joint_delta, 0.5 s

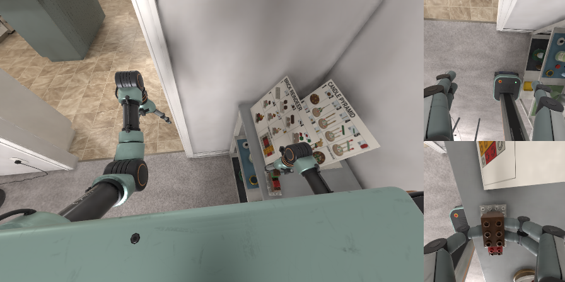R joints -17 27 107 25 -87 102, 329 -356 66, 1 -1 -100, -8 -100 1, 26, tips 0 -23 128, 12 19 130, -12 20 129. L joints 34 -1 79 -1 -113 90, 577 228 231, 0 0 -100, 0 -100 0, 126, tips 0 75 145, 12 -74 147, -12 -74 147. Torso joints 930. Base. Camera 116 -6 817, 49 -5 -87, -10 -99 0

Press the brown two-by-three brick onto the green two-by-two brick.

R464512526492561516485t500514493i500487495m500489496 L502500497500501500500
